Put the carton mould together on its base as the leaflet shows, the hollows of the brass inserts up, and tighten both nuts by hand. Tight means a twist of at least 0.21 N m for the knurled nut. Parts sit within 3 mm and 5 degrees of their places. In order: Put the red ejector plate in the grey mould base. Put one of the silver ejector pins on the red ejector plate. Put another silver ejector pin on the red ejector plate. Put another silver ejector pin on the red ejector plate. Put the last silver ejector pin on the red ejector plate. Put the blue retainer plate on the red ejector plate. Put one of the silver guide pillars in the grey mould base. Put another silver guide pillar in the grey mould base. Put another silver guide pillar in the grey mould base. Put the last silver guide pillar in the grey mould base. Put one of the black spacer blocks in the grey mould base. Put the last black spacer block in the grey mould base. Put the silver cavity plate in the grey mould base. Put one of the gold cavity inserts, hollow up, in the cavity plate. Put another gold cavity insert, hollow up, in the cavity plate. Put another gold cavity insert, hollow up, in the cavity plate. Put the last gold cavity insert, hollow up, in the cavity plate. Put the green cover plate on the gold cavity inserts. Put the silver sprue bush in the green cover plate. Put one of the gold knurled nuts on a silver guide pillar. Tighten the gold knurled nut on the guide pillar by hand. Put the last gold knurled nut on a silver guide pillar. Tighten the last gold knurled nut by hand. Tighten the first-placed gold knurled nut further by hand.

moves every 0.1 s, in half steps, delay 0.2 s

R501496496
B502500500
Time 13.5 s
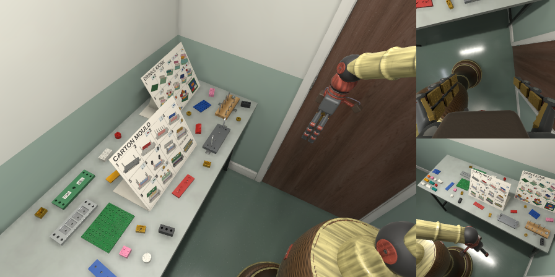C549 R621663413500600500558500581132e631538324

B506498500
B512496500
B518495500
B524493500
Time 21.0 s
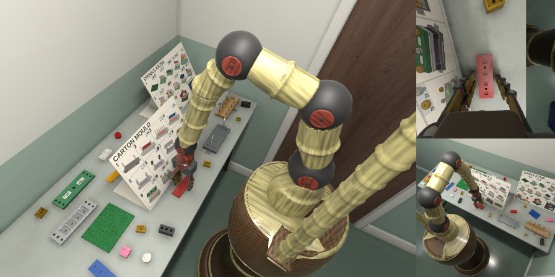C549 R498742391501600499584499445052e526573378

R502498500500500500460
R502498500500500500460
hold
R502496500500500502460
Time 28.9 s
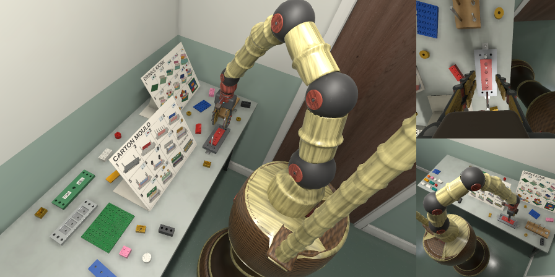C549 R541718472501600500589499455052e564565415

R534496597
R534502595
R533510591
R527526575
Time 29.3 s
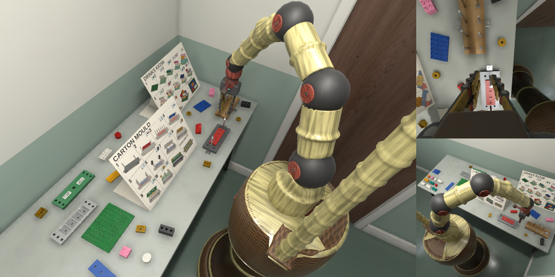C549 R548716494500600499589499455025e568571425

R518538552
R510540525
R503534505
R499518496
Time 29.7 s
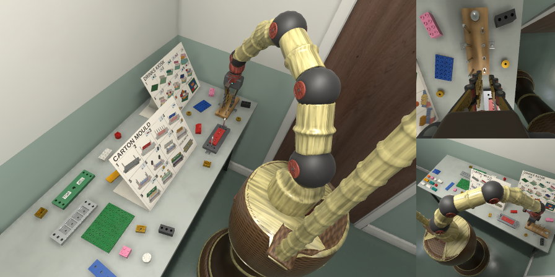C549 R553722511501600498589499455018e570582435

hold
hold
R501496496502500500500
hold
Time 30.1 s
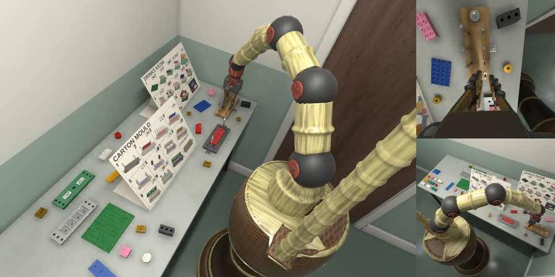C549 R554727512501600499589499455018e570585437

hold
hold
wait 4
R500518498500502500500
R499538498
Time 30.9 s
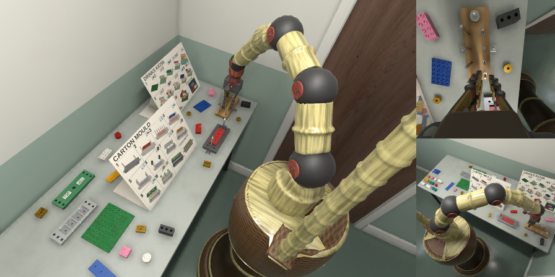C549 R554727512501600500589500455018e570585437

R499542496
R500528498
R500512498
hold
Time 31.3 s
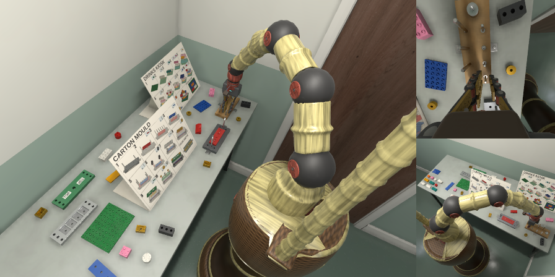C549 R554735512501600500589499454018e570589440

hold
R501496496500500500483
hold
hold
